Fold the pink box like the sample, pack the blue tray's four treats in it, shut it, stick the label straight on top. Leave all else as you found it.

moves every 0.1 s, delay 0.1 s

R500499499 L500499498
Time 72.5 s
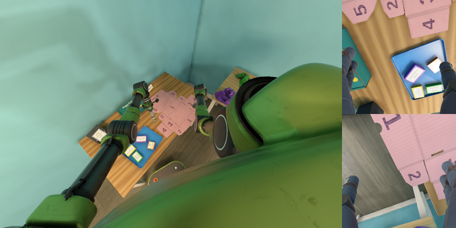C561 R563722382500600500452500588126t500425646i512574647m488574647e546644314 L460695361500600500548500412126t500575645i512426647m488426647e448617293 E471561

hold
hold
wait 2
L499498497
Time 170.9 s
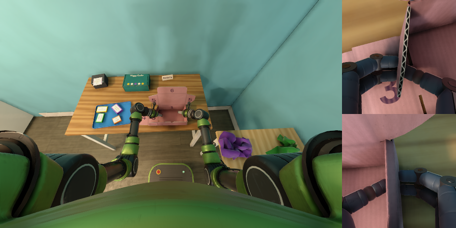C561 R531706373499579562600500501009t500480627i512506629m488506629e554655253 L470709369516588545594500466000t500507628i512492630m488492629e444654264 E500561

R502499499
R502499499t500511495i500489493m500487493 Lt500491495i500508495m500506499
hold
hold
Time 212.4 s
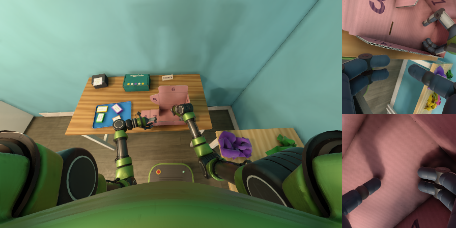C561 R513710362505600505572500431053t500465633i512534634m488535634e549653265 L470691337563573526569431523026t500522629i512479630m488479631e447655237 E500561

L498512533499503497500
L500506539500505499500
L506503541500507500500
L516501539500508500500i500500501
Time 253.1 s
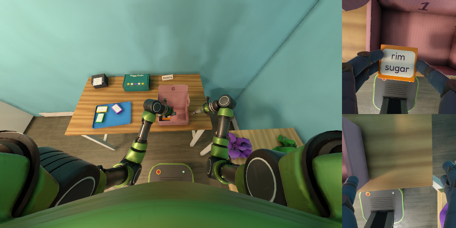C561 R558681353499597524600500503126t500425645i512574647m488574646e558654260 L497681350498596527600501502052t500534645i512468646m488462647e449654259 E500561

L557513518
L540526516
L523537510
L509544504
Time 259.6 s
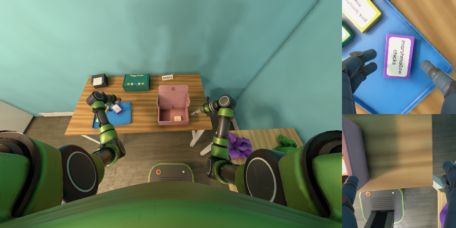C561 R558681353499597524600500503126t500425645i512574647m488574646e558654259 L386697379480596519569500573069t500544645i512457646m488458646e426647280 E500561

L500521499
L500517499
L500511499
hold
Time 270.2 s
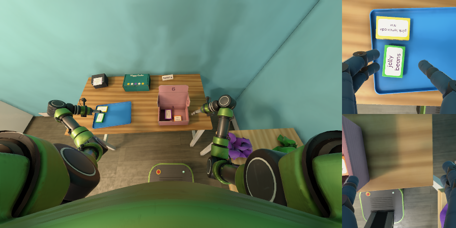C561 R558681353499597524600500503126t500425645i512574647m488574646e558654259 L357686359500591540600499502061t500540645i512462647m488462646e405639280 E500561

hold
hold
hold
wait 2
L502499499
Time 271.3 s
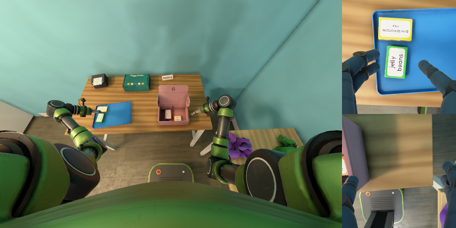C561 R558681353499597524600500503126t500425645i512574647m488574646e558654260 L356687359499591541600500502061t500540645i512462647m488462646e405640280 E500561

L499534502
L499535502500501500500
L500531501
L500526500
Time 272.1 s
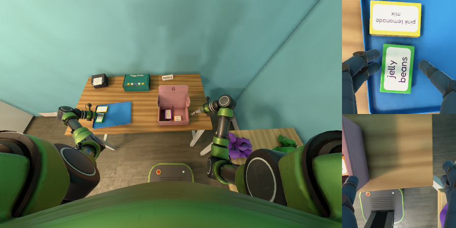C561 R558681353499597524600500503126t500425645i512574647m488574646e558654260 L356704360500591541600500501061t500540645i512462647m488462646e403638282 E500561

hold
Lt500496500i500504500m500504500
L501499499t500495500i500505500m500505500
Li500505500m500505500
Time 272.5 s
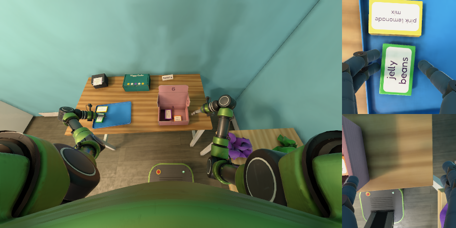C561 R558681353499597524600500503126t500425645i512574647m488574646e558654260 L356705360500591541600500501056t500537645i512464647m488464646e403638282 E500561

Lt500495500i500505500m500505500
Lt500495500i500505500m500505500
Lt500495500i500505500m500505500
Lt500498500i500502500m500501500
Lt500494499i500505499m500505499
Lt500489498i500508498m500508498
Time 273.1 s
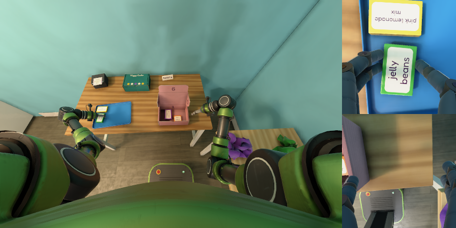C561 R558681353499597524600500503126t500425645i512574647m488574646e558654260 L356705360500591541600500501047t500533645i512469647m488468646e403638282 E500561

Lt500488497i500509498m500509498
L501498499t500487497i500510498m500510498
L501493499
L501487499
L500482499i500510498
L501482499
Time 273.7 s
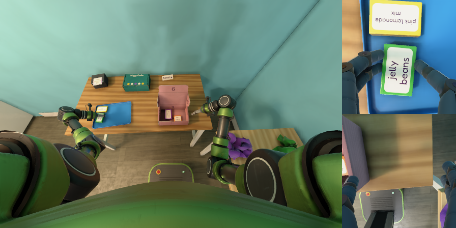C561 R558681353499597524600500503126t500425645i512574647m488574646e558654259 L356703360500591541600500501046t500532645i512469647m488468646e403638281 E500561

L501486499
L501491499
hold
hold
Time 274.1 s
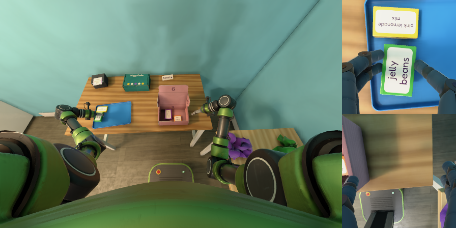C561 R558681353499597524600500503126t500425645i512574647m488574646e558654260 L356699360500591541600500501045t500531645i512471646m488468647e404638281 E500561

Li500506499m500513498
hold
L503496499
L514485498
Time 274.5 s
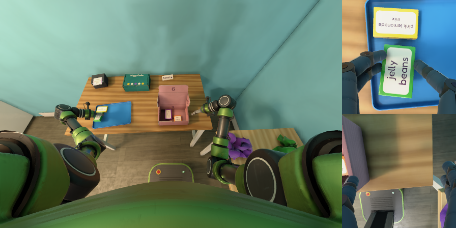C561 R558681353499597524600500503126t500425645i512574647m488574646e558654260 L356699360500591541600500501044t500531645i512473646m488468647e404638281 E500561

L528472497
L541464495
L550464494
L559472493
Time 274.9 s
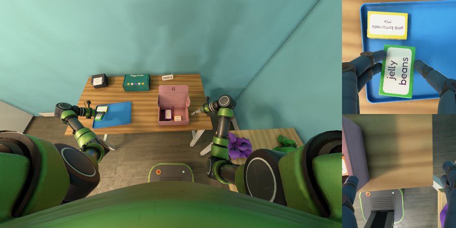C561 R558681353499597524600500503126t500425645i512574647m488574646e558654259 L364691359500591541600500501044t500531645i512473646m488468647e412644277 E500561

L566481493500500500500
L570488492
L573492492
L573493492
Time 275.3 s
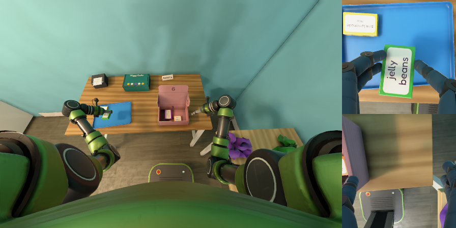C561 R558681353499597524600500503126t500425645i512574647m488574646e558654260 L384685357499591541600500501044t500531645i512473646m488468647e425650269 E500561

L573493492
L573493492
L573494491
L573494491500500499500
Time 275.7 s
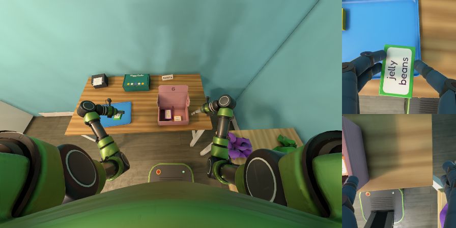C561 R558681353499597524600500503126t500425645i512574647m488574646e558654260 L407683355499591541600501501044t500531645i512473646m488468647e436654260 E500561

L573494492
L573494492
L573494492
L573493492
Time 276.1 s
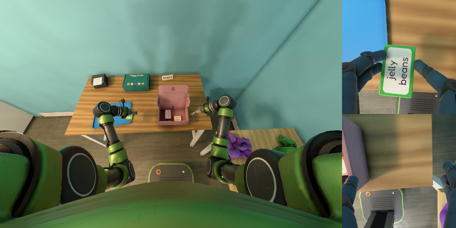C561 R558681353499597524600500503126t500425645i512574647m488574646e558654260 L430681353499592540600500502044t500531645i512473646m488468647e443655251 E500561

L573494492
L573495493i500505499m500514496
L573496495
L573498497
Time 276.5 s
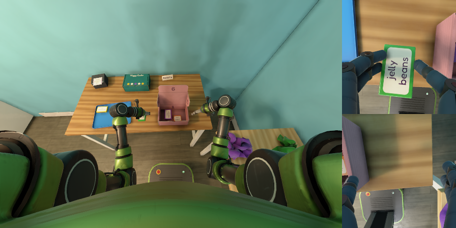C561 R558681353499597524600500503126t500425645i512574647m488574646e558654260 L453680351499592540600501502044t500531645i512473646m488468647e444655246 E500561

L573498499
L573499500
L574499501
L574500501
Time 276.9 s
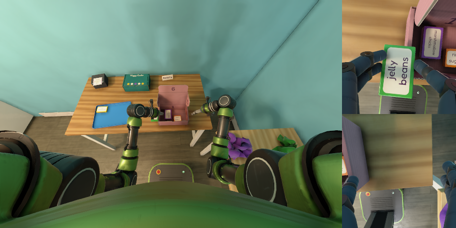C561 R558681353499597524600500503126t500425645i512574647m488574646e558654260 L477680351499592540600501502044t500531645i512473646m488468647e444655248 E500561

L573500502
L571500510
L566502517
L555513522
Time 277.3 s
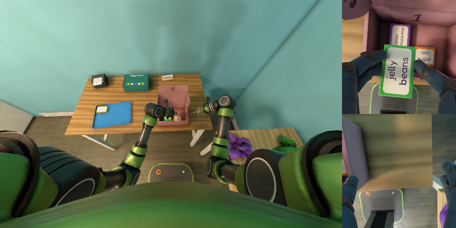C561 R558681353499597524600500503126t500425645i512574647m488574646e558654260 L499680353499591540600501502044t500531645i512473646m488468647e449654257 E500561

L542525521
L525537514
L512542507
L503538502
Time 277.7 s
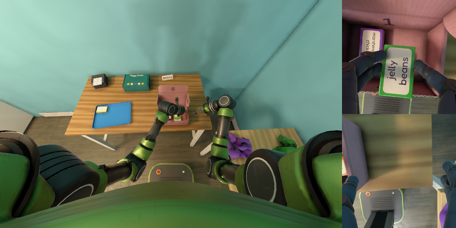C561 R558682353499597524600500503126t500425645i512574647m488574646e557654259 L512688359499592540600500502044t500531645i512473646m488468647e453653262 E500561

L500530499
L499523499
L499519499t500492499i500503500m500510498
L499513499t500497500i500501500m500504500
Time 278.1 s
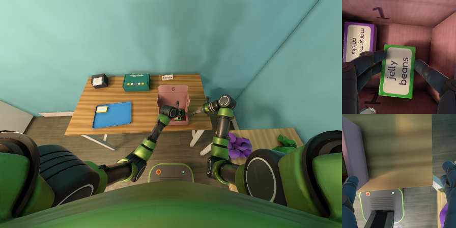C561 R558681353499597524600500503126t500425645i512574647m488574646e558654260 L513698359499591540600500501044t500531645i512473646m488468647e453653262 E500561

L499507499t500501500i500499500m500499500
Lt500502500i500497500m500498500
Lt500503499i500496500m500497499
Lt500503500i500495501m500497500
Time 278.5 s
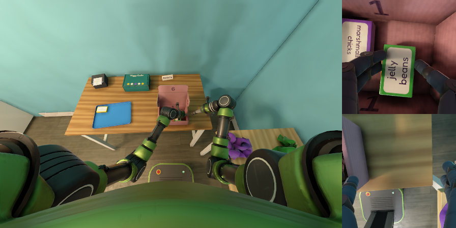C561 R558681353499597524600500503126t500425645i512574647m488574646e557654260 L513700359499591541600500501047t500534645i512472646m488466647e453653262 E500561

Li500495501
Li500496500m500499500
Li500498500
Li500497500
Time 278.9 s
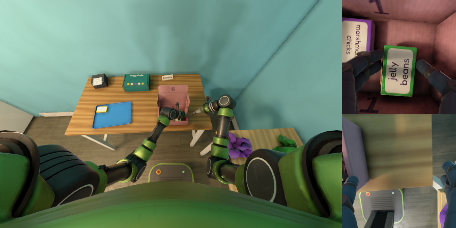C561 R558681353499597524600500503126t500425645i512574647m488574646e558654260 L513701359499591540600500501054t500536645i512467646m488464647e453653261 E500561

hold
Lt500501500
hold
Li500499500
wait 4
L499499499
hold
hold
L499488499
L498475497
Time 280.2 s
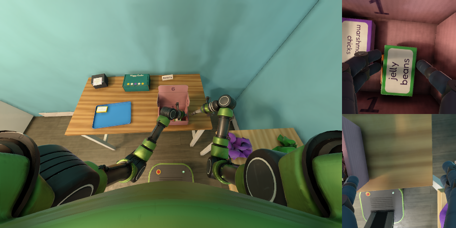C561 R558681353499597524600500503126t500425645i512574647m488574646e558654260 L513701359500591540600500501055t500537645i512464646m488464647e453653261 E500561

L496459491
L490450483
L474455475
L457467471500499500500
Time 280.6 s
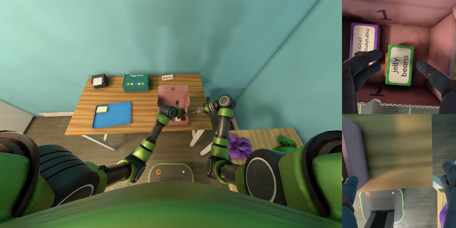C561 R558681353499597524600500503126t500425645i512574647m488574646e557654260 L511688356500591541600500501055t500537645i512464646m488464647e451654259 E500561

L442481472500498500500
L435489477499496500500
L430493486499493500500
L429495493499490499500
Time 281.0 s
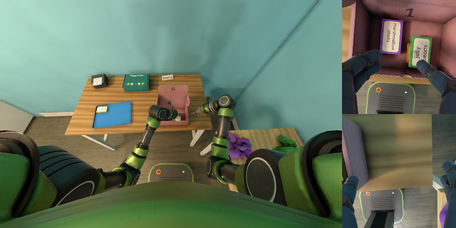C561 R558681353499597524600500503126t500425645i512574647m488574646e558654260 L494682349499591540600499504056t500537645i512464646m488464647e444655248 E500561

L428496497499489499500
L428497499498488499500
L427497500498488499500
L427497502498487499500
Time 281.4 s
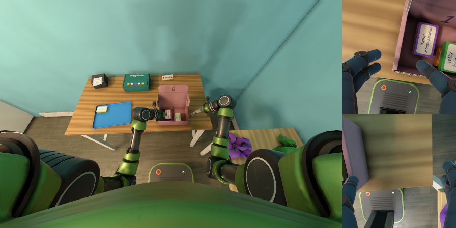C561 R558681353499597524600500503126t500425645i512574647m488574646e558654260 L471681348496592539599498515056t500537645i512464646m488464647e443655242 E500561

L428499505498484499500
L431501509498481498500t500501500i500499500
L433502514497478498500
L436503517497476497500m500499500
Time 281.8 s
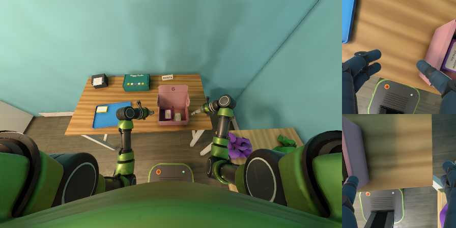C561 R558681353499597524600500503126t500425645i512574647m488574646e558654260 L449681350492593535594496532056t500537645i512464646m488464647e445655243 E500561

L437503519497475497500
L438503519497474497500t500501500i500499500
L437502519497474497500
L437503519497475497500i500499500m500499500
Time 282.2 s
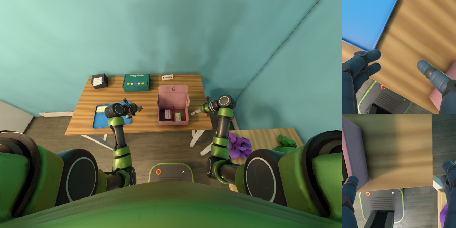C561 R558681353499597524600500503126t500425645i512574647m488574646e558654260 L429682356487595529582494557057t500538645i512464646m488463647e443655251 E500561

L438503519497475497500
L438503519497475497500t500501500i500499500m500499500
L438503519497475497500
L438502519497475497500i500498500m500499500
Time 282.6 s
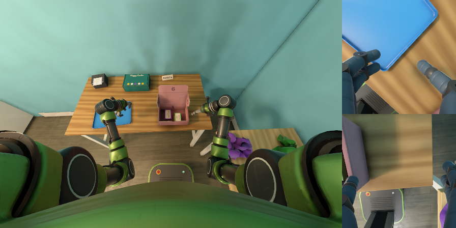C561 R558681353499597524600500503126t500425645i512574647m488574646e558654260 L409683362484596521563494577058t500538645i512463646m488463647e438654261 E500561

L438502518497475497500
L438502519497475498500t500501500m500499500
L438503519497475497500m500499500
L438503519497475497500
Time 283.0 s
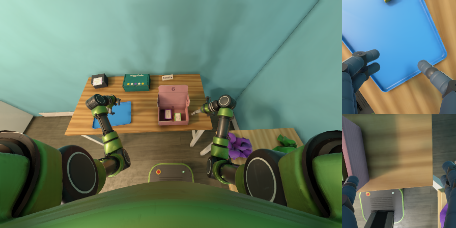C561 R558681353499597524600500503126t500425645i512574647m488574646e558654260 L392684368483598514543495590060t500539645i512462646m488462646e432651269 E500561

L438503519497475497500
L438502519497475497500t500501500m500499500
L438502519497475497500
L441501517497476498500
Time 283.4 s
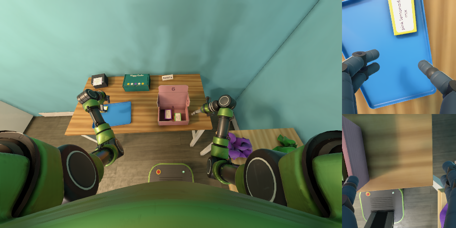C561 R558681353499597524600500503126t500425645i512574647m488574646e558654259 L369686375485599504513498599061t500540645i512461646m488461646e420644284 E500561

L457501512498482499500
hold
hold
hold
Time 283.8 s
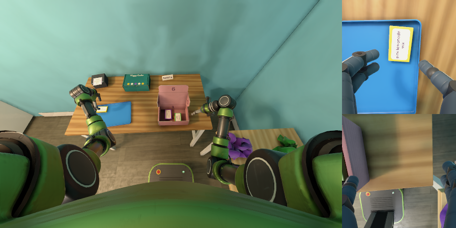C561 R558681352499597524600500503126t500425645i512574647m488574646e558654259 L356687378486599499494500600062t500540645i512461646m488461646e414638290 E500561

hold
hold
hold
hold
L501499500
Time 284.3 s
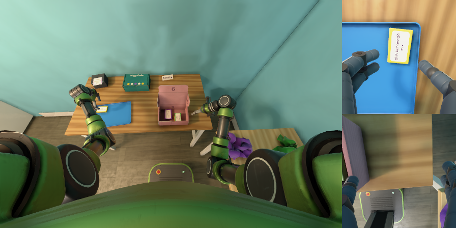C561 R558681353499597524600500503126t500425645i512574647m488574646e558654259 L356687379486599499494500600062t500540645i512461646m488461646e414638290 E500561

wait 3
L501512499
L501526499
L502536499
L501537499
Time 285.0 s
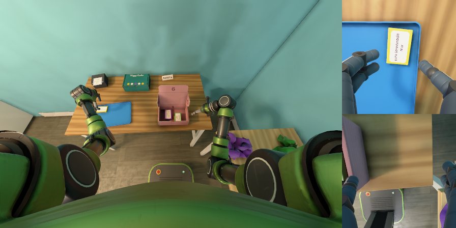C561 R558681353499597524600500503126t500425645i512574647m488574646e558654259 L356691379486599499494500600062t500540645i512461646m488461646e414638290 E500561

L501532499
L501526499
L501521499
L501516499
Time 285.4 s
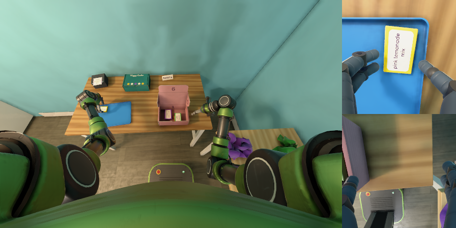C561 R558681353499597524600500503126t500425645i512574647m488574646e558654259 L356702379486599499494500600062t500540645i512461646m488461646e414638291 E500561

L501510499
L501505499
hold
Lt500496500i500504500m500504500
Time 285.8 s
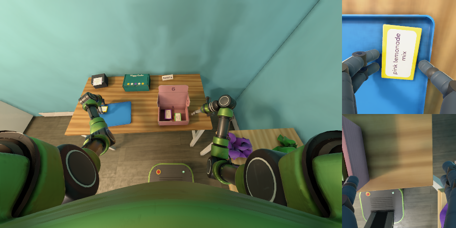C561 R558681353499597524600500503126t500425645i512574647m488574646e558654259 L356705379486599499494500600062t500540645i512461646m488461646e414638291 E500561

Lt500495500i500505500m500505500
Lm500505500
Lt500495500i500505500m500505500
Lt500496500i500505500m500505500
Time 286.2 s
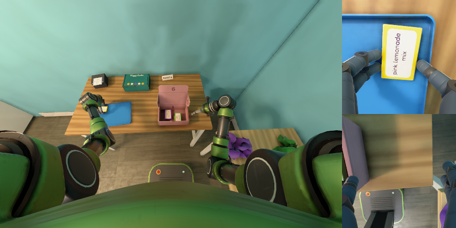C561 R558681353499597524600500503126t500425645i512574647m488574646e558654259 L356706379486599499494500600052t500535645i512466646m488466647e414638291 E500561

Lt500499500i500501500m500501500
Lt500495500i500503500m500503500
Lt500490498i500506499m500507499
L500498499t500487497i500509498m500509498
L500493499
L500487499i500511498m500511498
L501483499t500489498
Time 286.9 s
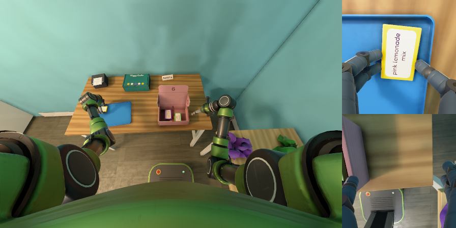C561 R558681353499597524600500503126t500425645i512574647m488574646e558654259 L356704379486599499494500600050t500533645i512467646m488466646e414638291 E500561

L501481499
L501486499
hold
hold
